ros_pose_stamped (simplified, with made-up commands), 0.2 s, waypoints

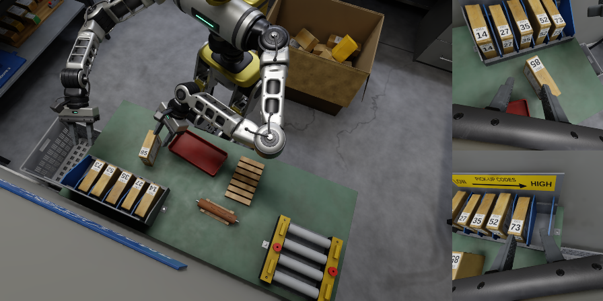R 626 -102 163, 56 47 -68, 64 -76 1, 41. L 439 81 163, 60 -15 -79, -24 -97 0, 46. Base. Camera 608 490 987, -32 -23 -92, -66 75 4
right_pose: {position: {x: 0.6257, y: -0.1019, z: 0.1635}, orientation: {x: -0.860, y: -0.316, z: -0.377, w: 0.135}}
right_gripper: {position: 0.0410}
left_pose: {position: {x: 0.4392, y: 0.0814, z: 0.1627}, orientation: {x: 0.938, y: -0.116, z: 0.323, w: 0.039}}
left_gripper: {position: 0.0460}
base: {forward: 0.0000, left: 0.0000, turn_left: 0.000}

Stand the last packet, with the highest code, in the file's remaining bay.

right_pose: {position: {x: 0.6256, y: -0.1014, z: 0.1630}, orientation: {x: -0.861, y: -0.314, z: -0.377, w: 0.135}}
left_pose: {position: {x: 0.4384, y: 0.0529, z: 0.1628}, orientation: {x: 0.945, y: -0.038, z: 0.325, w: 0.013}}
base: {forward: -0.0001, left: 0.0000, turn_left: 0.000}
